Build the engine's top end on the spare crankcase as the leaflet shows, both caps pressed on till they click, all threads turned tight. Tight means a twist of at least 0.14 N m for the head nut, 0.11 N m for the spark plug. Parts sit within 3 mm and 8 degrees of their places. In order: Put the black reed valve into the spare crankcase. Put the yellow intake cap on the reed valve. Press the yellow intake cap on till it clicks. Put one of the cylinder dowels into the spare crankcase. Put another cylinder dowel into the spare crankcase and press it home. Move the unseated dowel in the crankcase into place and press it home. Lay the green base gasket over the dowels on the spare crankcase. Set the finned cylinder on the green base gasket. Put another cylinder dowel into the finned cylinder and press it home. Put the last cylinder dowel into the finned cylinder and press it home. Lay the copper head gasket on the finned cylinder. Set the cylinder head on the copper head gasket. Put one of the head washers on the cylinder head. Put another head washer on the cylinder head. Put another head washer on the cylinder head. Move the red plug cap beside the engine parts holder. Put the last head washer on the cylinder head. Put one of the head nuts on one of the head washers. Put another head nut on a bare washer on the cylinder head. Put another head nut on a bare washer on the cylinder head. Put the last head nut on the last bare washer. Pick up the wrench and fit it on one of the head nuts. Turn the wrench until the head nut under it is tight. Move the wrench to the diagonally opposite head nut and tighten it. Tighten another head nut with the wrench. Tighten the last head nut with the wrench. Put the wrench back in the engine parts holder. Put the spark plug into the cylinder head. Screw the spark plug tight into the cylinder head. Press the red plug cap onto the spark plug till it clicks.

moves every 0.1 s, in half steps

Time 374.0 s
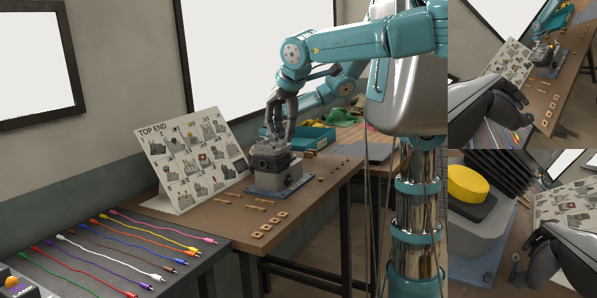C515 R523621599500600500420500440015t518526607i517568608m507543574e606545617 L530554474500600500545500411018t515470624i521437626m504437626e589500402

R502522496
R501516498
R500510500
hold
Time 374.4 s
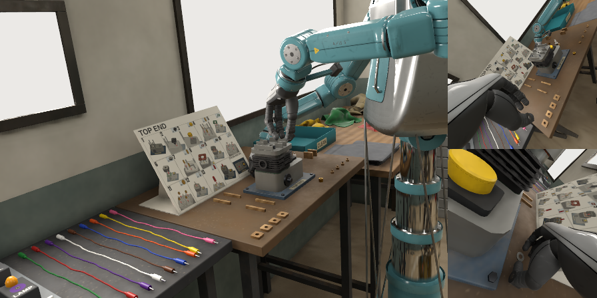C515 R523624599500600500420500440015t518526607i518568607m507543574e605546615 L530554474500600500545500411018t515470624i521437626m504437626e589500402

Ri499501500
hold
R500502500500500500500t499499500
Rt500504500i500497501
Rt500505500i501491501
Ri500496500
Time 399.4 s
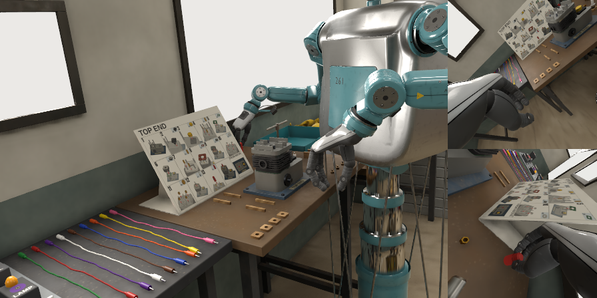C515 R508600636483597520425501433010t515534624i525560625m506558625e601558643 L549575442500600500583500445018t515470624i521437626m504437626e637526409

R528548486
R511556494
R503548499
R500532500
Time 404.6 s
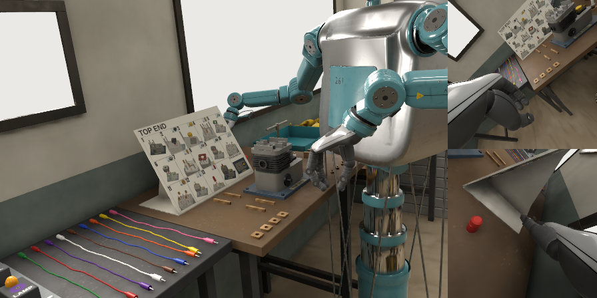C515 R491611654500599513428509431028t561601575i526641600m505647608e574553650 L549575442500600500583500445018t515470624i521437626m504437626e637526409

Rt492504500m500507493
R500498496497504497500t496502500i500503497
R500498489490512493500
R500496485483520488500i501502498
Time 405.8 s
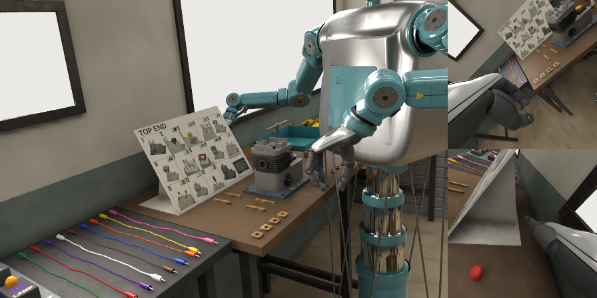C515 R493609643521594472407511465030t556604574i527645595m505653602e572555648 L549575442500600500583500445018t515470624i521437626m504437626e637526409

R504496482480526485500
R504496482479528484500
R502496481479528484500
R500496480480526485500
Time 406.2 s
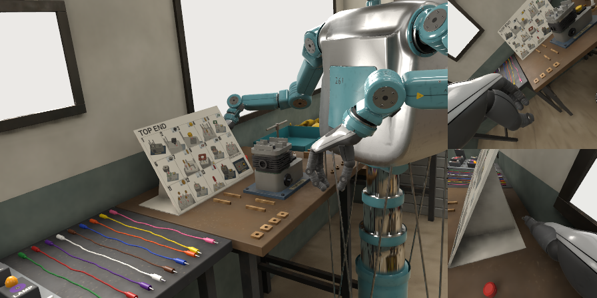C515 R494608639524587456403517480030t555604574i527645595m505653602e573557646 L549575442500600500583500445018t515470624i521437626m504437626e637526409

R497496481480526485500
R495494482478526486500
R489492484478526486500
R487492485479524484500
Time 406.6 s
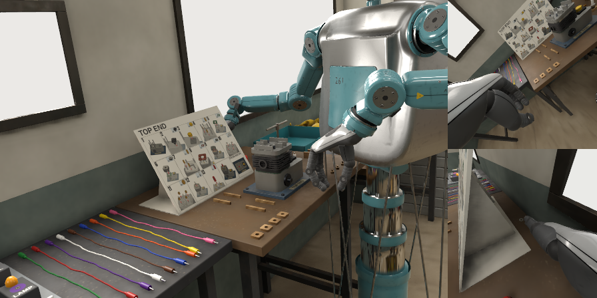C515 R492606634523574437404527497030t555604574i527645595m505653602e572559644 L549575442500600500583500445018t515470624i521437626m504437626e637526409

R485492485479524484500
R485490485479526484500
R485490485479526484500
R483490484479526484500
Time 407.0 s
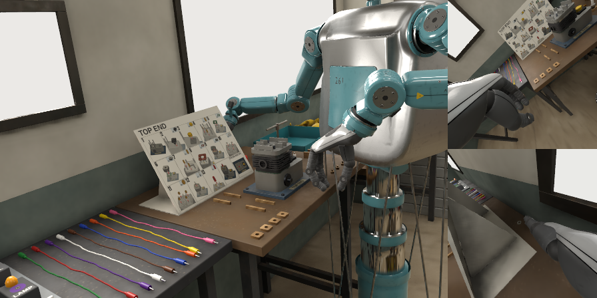C515 R489603631519563424408537508030t555604574i527645595m505653602e570560642 L549575442500600500583500445018t515470624i521437626m504437626e637526409

R483492484479524484500
R485492485479524484500
R485492485479526484500
R485492485479526484500
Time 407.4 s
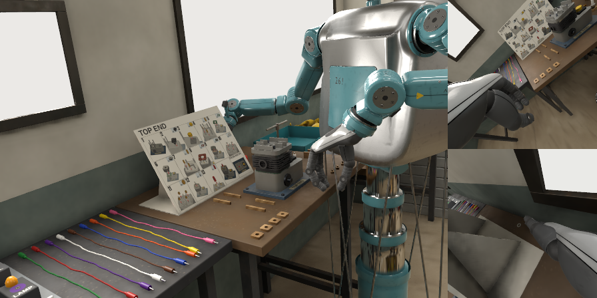C515 R485601627509546412416552518030t555604574i527645595m505653602e569562640 L549575442500600500583500445018t515470624i521437626m504437626e637526409

R484494482478526486500
R480496480480522487500
R476496476481518489500
R468500468485514494500
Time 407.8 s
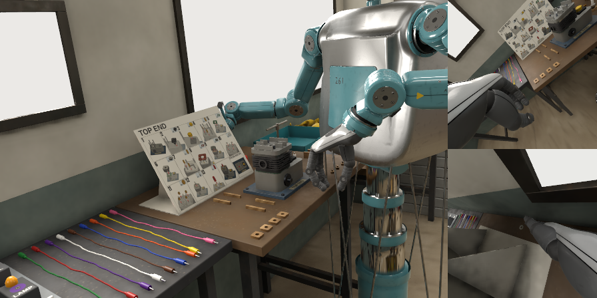C515 R480599622499532405424562522030t555604574i527645595m505653602e568564637 L549575442500600500583500445018t515470624i521437626m504437626e637526409

R461504461487508499500
R455508458490504502500
R453510457490504502500
R458510462493504501500
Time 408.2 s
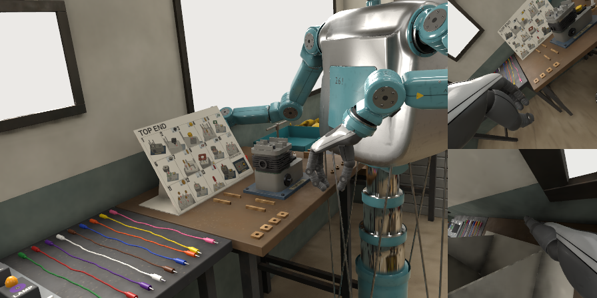C515 R471601613495525403425563520030t555604574i527645595m505653602e561565632 L549575442500600500583500445018t515470624i521437626m504437626e637526409

R466508468495504502500
R477504479497502503500
R489502491
hold
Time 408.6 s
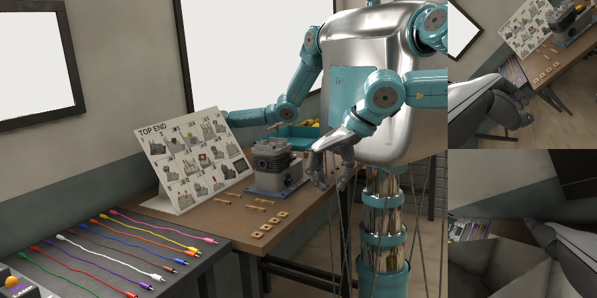C515 R467601610494523403424562519030t555604574i527645595m505653602e557566628 L549575442500600500583500445018t515470624i521437626m504437626e637526409

hold
hold
R504502495498496495500
R506504492498494490500
R502506495499496493500
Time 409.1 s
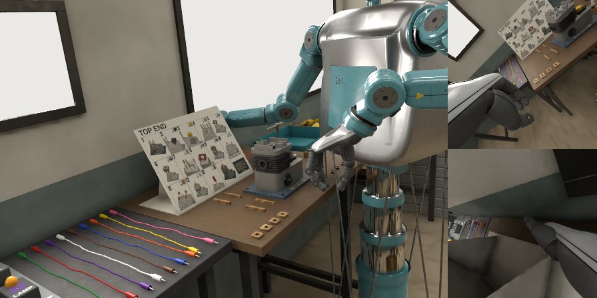C515 R467602609496522403425564518030t555604574i527645595m505653602e556565628 L549575442500600500583500445018t515470624i521437626m504437626e637526409

R501510498
Rm499500500
R503506499
Rm497501499
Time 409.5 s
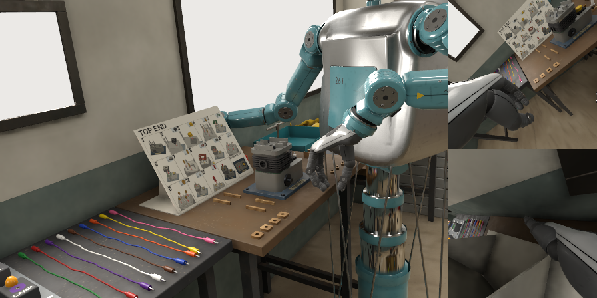C515 R467603609497522403426565517030t555604574i527645595m507653603e555565628 L549575442500600500583500445018t515470624i521437626m504437626e637526409

Rm496501499
Rm495501499
R503504499m495501498
R507504499m494501498
R511506500
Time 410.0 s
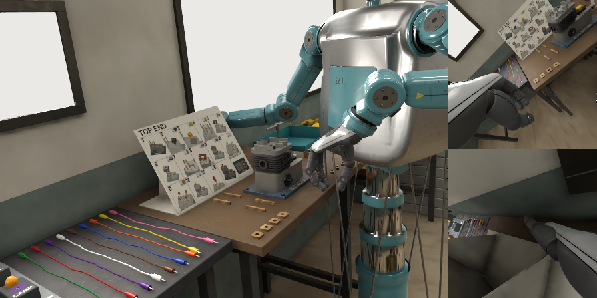C515 R468603608497522403426565517030t555604574i527645595m507653602e556565628 L549575442500600500583500445018t515470624i521437626m504437626e637526409

R514504504m494501499
R516504509500500496500m493500500
R518504514502500495500m493501499
R520504520503500493500
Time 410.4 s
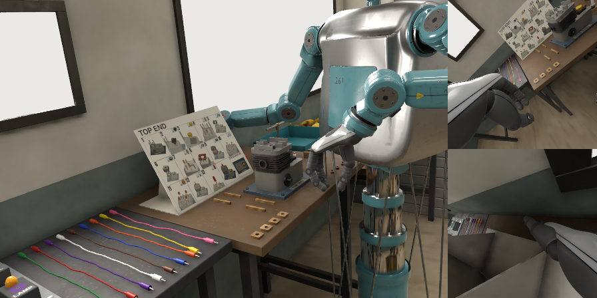C515 R471603610498524403426565518030t555604574i527645595m505652603e558566629 L549575442500600500583500445018t515470624i521437626m504437626e637526409

R523504521503500493500
R526504525503502493500m494503497
R527504527505502493500
R530504531505502493500m494503496
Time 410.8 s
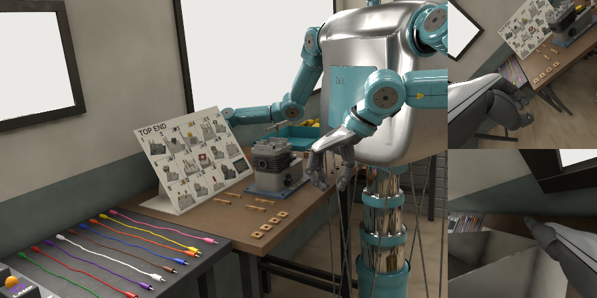C515 R476603615498527404428566520030t555604574i527645595m505653603e563566632 L549575442500600500583500445018t515470624i521437626m504437626e637526409

R530504531505500493500
R530502531504500491500
R530502531504502491500m493503495
R533504530505502493500
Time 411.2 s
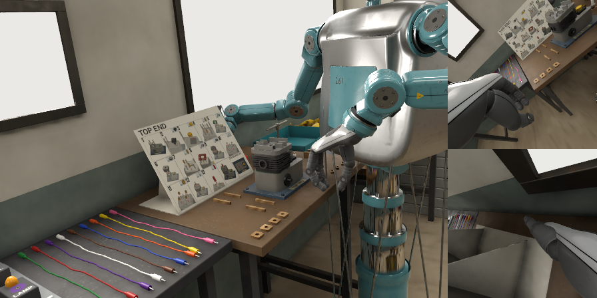C515 R482603621498530405430568523029t555604574i527645595m504651605e567565636 L549575442500600500583500445018t515470624i521437626m504437626e637526409

R533504530505502493500
R534504528505502493500m494505493
R534504528505502493500
R534504526505502493500m495505492
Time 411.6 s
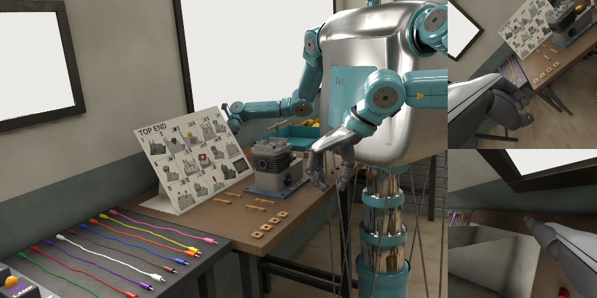C515 R488603627498534406431568526030t555604574i527645595m504652604e573564639 L549575442500600500583500445018t515470624i521437626m504437626e637526409

R535504524505502493500m495505492
R538506523m495504492
R539506521502502495500m495504492
R538506519503502493500m494503492
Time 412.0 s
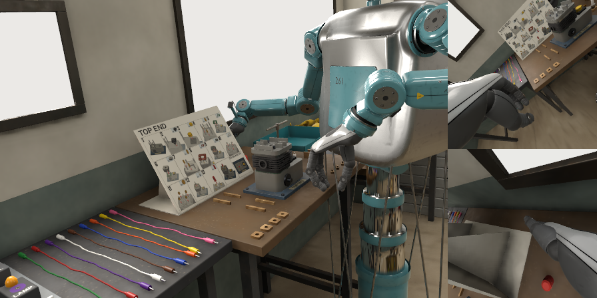C515 R495603631497537407432568529031t555604574i527645595m505654600e580563640 L549575442500600500583500445018t515470624i521437626m504437626e637526409

R536504518m494503492
R527504514502500495500m494501497
R515504506m494500500
Rm494500502
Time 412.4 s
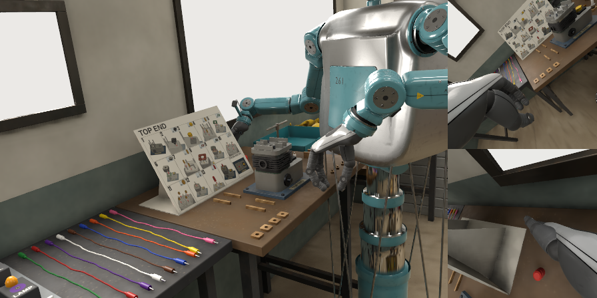C515 R500603633498539408433568530032t555604574i527645595m504656595e584563641 L549575442500600500583500445018t515470624i521437626m504437626e637526409

Rm494499502
Rm494499502
Rm494499503
Rm494498503
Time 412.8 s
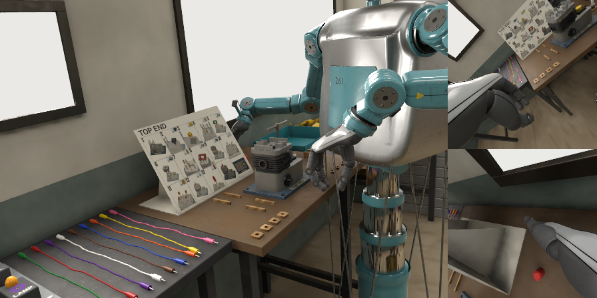C515 R500603633498539408433568531032t555604574i527645595m504656598e584563641 L549575442500600500583500445018t515470624i521437626m504437626e637526409

R503498499m495498503
R503490499m495498503
R502482501m496498503
R502476501m500498503
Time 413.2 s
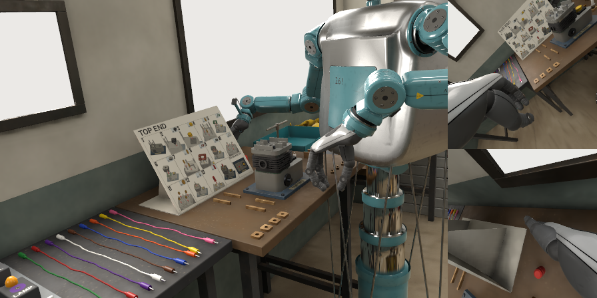C515 R500600633498539408434569531031t555604574i527645595m499654601e584562642 L549575442500600500583500445018t515470624i521437626m504437626e637526409

R500474500m504499502
R500474500m505500501
hold
R500494500
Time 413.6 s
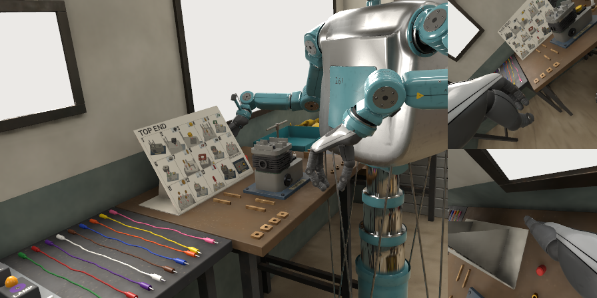C515 R500596633498539408435569530031t555604574i527645595m504654602e585561643 L549575442500600500583500445018t515470624i521437626m504437626e637526409

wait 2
Rm500500499
Rt503498501i499498502m500499500
Rt519481512i496490511m499479516
Rt522453530i492477521m499432522
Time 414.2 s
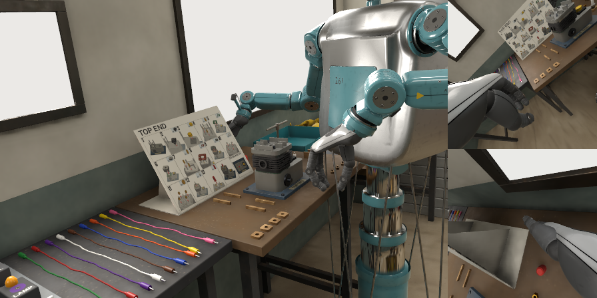C515 R500596633498539408435569530030t561600577i525642599m504649606e585561643 L549575442500600500583500445018t515470624i521437626m504437626e637526409

Rt500424544i491470522m501400492
Rt457410540i493470518m503417455
Rt441427521
Rt458456504
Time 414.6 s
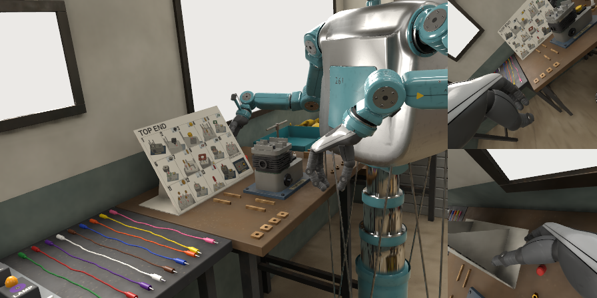C515 R500596633498539408435569530054t539507626i516607623m506545582e585561643 L549575442500600500583500445018t515470624i521437626m504437626e637526409

Rt482480497m501499493
Rt491493498
R497502503504498502500t493507500i499495501
R491506505512490507500t495512501i499490502
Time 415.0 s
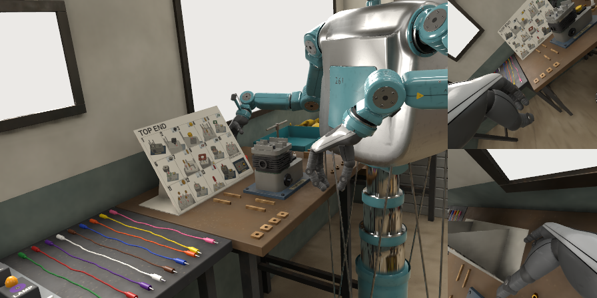C515 R500596633499539408434569530069t517490624i515604624m507544575e585561643 L549575442500600500583500445018t515470624i521437626m504437626e637526409

R487510510521484512500t498511501i499488501
R484512511525480513500t500509498i500487495
R484512511527478514500t500510493i500489492
R483512510527480514500t500512485i501489485
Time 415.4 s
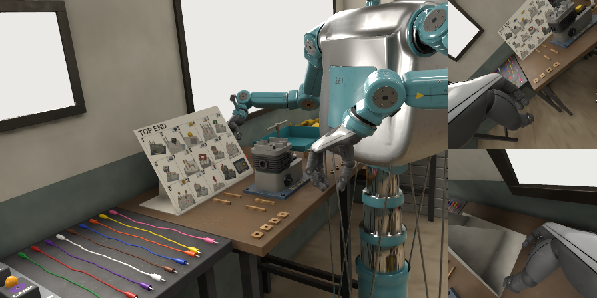C515 R497599636506554416424557531044t515505622i515586621m507544575e582559645 L549575442500600500583500445018t515470624i521437626m504437626e637526409

R484512511527480514500t500510484i501490486
R484512511527478514500t501509489i502490491
R485514509527478514500t501512495i501490497
R485514509527480514500t500504498i500498498m500500499
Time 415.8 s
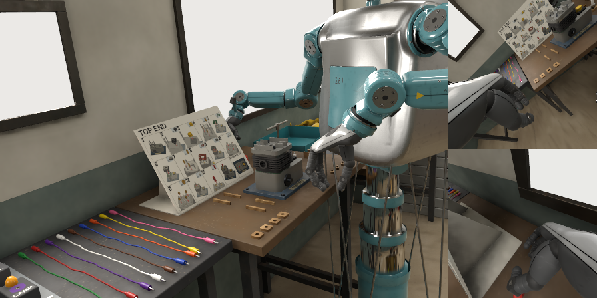C515 R494602639512570430414543528024t516519607i517573608m507544575e579558646 L549575442500600500583500445018t515470624i521437626m504437626e637526409

R485512509527480514500t501514495i502489495m500500497
R485512509527480514500t500501500i500497500m499500500
R485514509527478514500m500500501
R485514509527478514500t500497501i499501502
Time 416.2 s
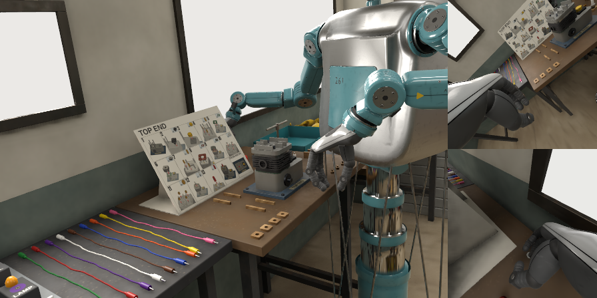C515 R491606641514584447407529522016t516525606i517567607m506544574e578557647 L549575442500600500583500445018t515470624i521437626m504437626e637526409

R485514509527480514500t501510497i502489496m500500498
R487514510527480514500t501501500i500501500m500499500
R487514510527480514500m500500501
R487514510527478514500
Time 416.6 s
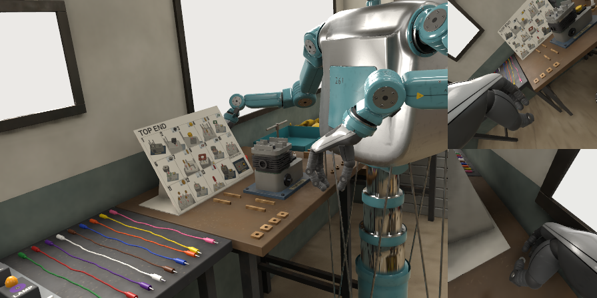C515 R488609644512593466402516512012t517527606i518566607m506543574e577557647 L549575442500600500583500445018t515470624i521437626m504437626e637526409

R488516508527478514500
R488516508527480514500
R488516508527480514500
R488516508527478514500
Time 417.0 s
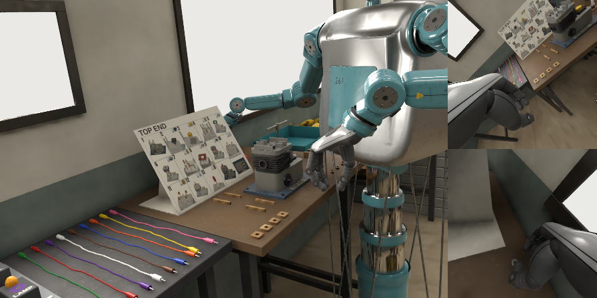C515 R485613646506599487400506498016t517525606i517569607m506544575e577557647 L549575442500600500583500445018t515470624i521437626m504437626e637526409

R490518509523482512500
R492520508516488509500
R497518503511492505500
R498510499
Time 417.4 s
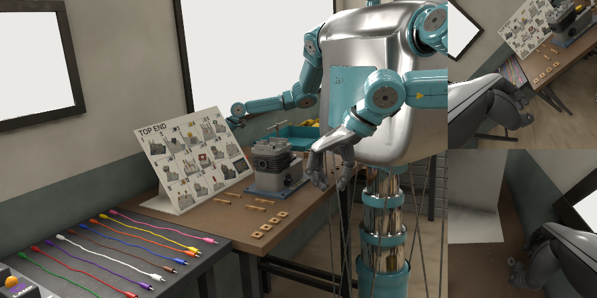C515 R483616648500600500401500488016t518525606i517569607m506544575e578557647 L549575442500600500583500445018t515470624i521437626m504437626e637526409

hold
hold
hold
R502516501
R503530499
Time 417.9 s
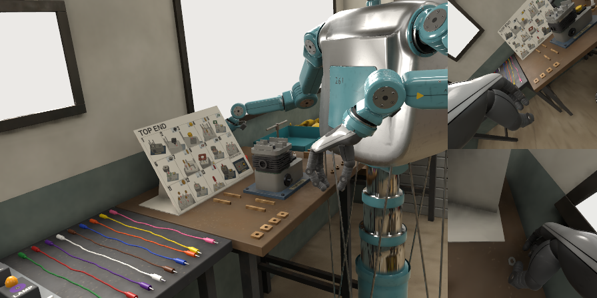C515 R483618648500600501401500488016t518525606i517569607m506544575e577558646 L549575442500600500583500445018t515470624i521437626m504437626e637526409

R503532499
R500524500
R500520500
R500516500
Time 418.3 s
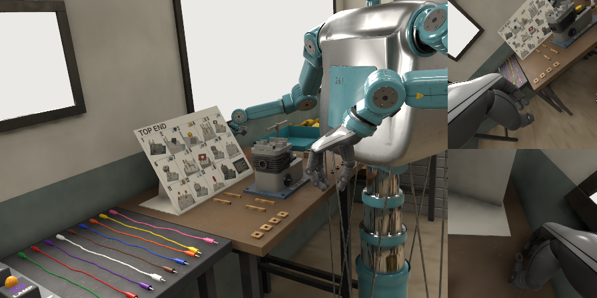C515 R484624648500600501401500488016t518525606i517569607m506544575e577559645 L549575442500600500583500445018t515470624i521437626m504437626e637526409

hold
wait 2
Rt500503500i500498501
Rt500508500i501492501
Rt500505500i500499500
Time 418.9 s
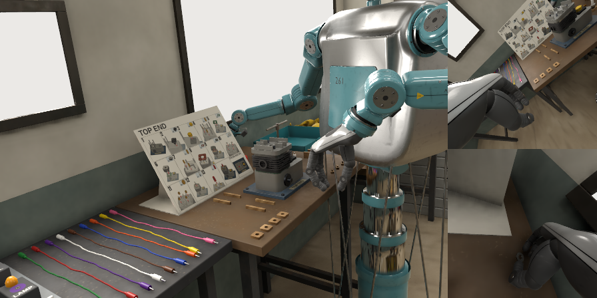C515 R483624648499600501401499488012t517528606i518566607m506544575e576559644 L549575442500600500583500445018t515470624i521437626m504437626e637526409

Rt500502499i500498499m500500498
R504502500t500502499i500499499m500500497
Rm500500497
R500500500i500498500m500500497
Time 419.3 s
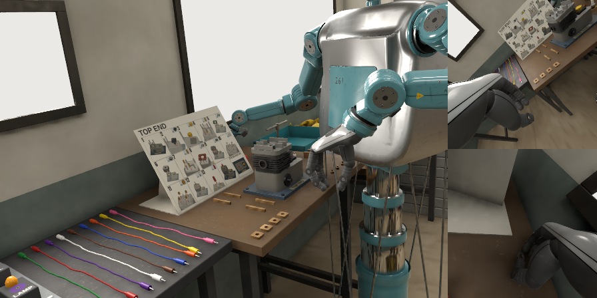C515 R484624648500600501401500488006t517532605i518563606m506544572e577559644 L549575442500600500583500445018t515470624i521437626m504437626e637526409

Rt500501500i500498500m500500497
Rt500501500i500498500m500500497
Rt500502500i500498500m500500497
Ri500498500m500500497
